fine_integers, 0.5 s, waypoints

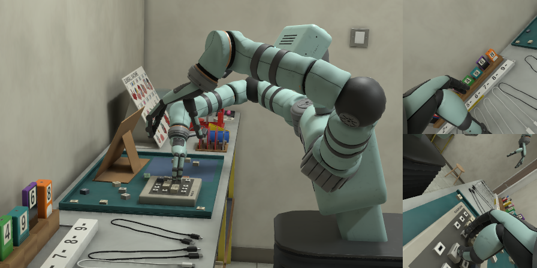R 493 -209 61, 4 10 -99, -3 99 10, 26, tips 12 21 103, 17 59 105, 3 59 106. L 438 350 316, 0 0 -100, -100 0 0, 81, tips 13 10 103, 18 -89 104, 3 -90 105. Base. Camera 278 1695 616, 8 -97 -22, -100 -9 3
49253,-20904,6145,-438,30999,1578,2556,1192,2115,10332,1739,5917,10511,339,5947,10554,43760,34976,31582,22206,-22180,7,8060,1271,1032,10331,1780,-8903,10426,345,-8953,10525,0,0,0

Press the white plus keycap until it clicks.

49470,-22062,7431,-325,30987,1716,3920,1356,1328,10519,1740,6317,10511,339,6346,10554,43930,34891,31623,22204,-22175,4,8060,1271,1032,10331,1780,-8903,10426,345,-8952,10525,-7,3,1
